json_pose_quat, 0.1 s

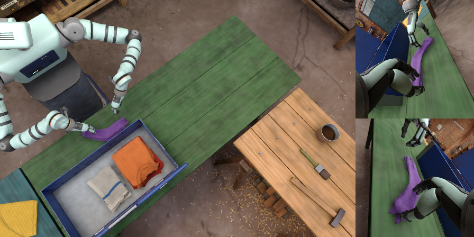R 487 -24 42, 0 0 -100, 75 66 0, 58, tips 13 4 104, 18 75 106, 3 75 105. L 499 180 77, 0 0 -100, -48 88 0, 24, tips 13 -21 104, 18 -58 106, 3 -58 105. Base. Camera 1084 81 1470, -23 21 -95, 63 77 2
{"right": {"position": [0.487, -0.024, 0.042], "rotation": [0.002, -0.410, -0.912, 0.000], "gripper": 0.058, "thumb": [0.013, 0.004, 0.104], "index": [0.018, 0.075, 0.106], "middle": [0.003, 0.075, 0.105]}, "left": {"position": [0.499, 0.180, 0.077], "rotation": [0.001, -0.246, 0.969, 0.001], "gripper": 0.024, "thumb": [0.013, -0.021, 0.104], "index": [0.018, -0.058, 0.106], "middle": [0.003, -0.058, 0.105]}, "base": [0.000, 0.000, 0.000]}

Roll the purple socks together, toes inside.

{"right": {"position": [0.488, -0.023, 0.040], "rotation": [0.000, -0.410, -0.912, -0.001], "gripper": 0.059, "thumb": [0.013, 0.003, 0.104]}}
